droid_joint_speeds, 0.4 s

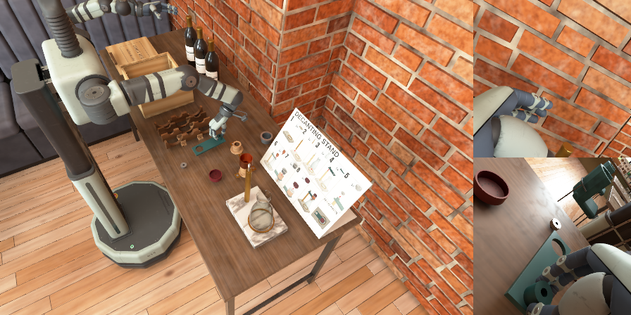R joints 94 -3 -16 50 -54 -74 -136, 482 -208 72, 2 -1 -100, -100 -2 -2, 14, tips 13 22 104, 21 51 106, 5 48 105, -8 36 47. L joints 141 103 52 130 23 5 -7, 485 271 421, 44 -88 -18, -90 -44 -2, 81, tips 13 10 103, 18 -89 104, 3 -89 105, -11 -90 102. Torso joints 823. Base. Camera 82 -1080 1112, 31 54 -78, 87 -48 1

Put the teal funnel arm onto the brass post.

[0.27, 0.23, 0.17, 0.31, 0.06, 0.05, 0.33, 0.99, 0.000, 0.000, 0.000, 0.000, 0.000, 0.000, 0.000, 0.000, 0.000, 0.000, 0.000, 0.000, 0.00, 0.00, 0.00, 0.00, 0.00, 0.00, 0.00, 0.00, 0.000, 0.000, 0.000, 0.000, 0.000, 0.000, 0.000, 0.000, 0.000, 0.000, 0.000, 0.000, 0.000, 0.000, 0.000, 0.000]
